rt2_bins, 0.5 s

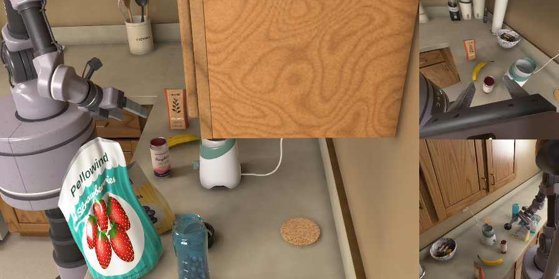R 337 -105 250, 41 61 -68, 91 -31 27, 76. Camera 690 -1199 861, -11 84 -53, 99 9 -6

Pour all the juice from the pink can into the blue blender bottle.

0 129 143 77 162 149 70 79
